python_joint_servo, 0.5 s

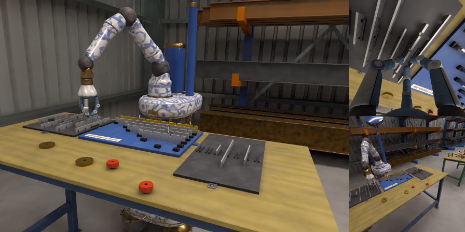R joints 28 34 -2 110 2 37 -121, 444 -215 921, 0 0 -100, 1 100 0, 16, tips 0 -16 146, 14 8 146, -14 8 146. Torso joints 589. Base. Camera 1382 629 1207, -90 -36 -23, -38 93 3
arm.servo_j([0.481, 0.587, -0.040, 1.913, 0.041, 0.643, -2.107])
arm.gripper.move(0.016)
arm.move_thumb(0.000, -0.016, 0.146)
arm.move_index(0.014, 0.008, 0.146)
arm.move_middle(-0.014, 0.008, 0.146)
torso.move(0.589)
base.move(0.000, 0.000, 0.000)

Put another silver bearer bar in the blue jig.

arm.servo_j([0.477, 0.609, -0.038, 1.916, 0.040, 0.614, -2.101])
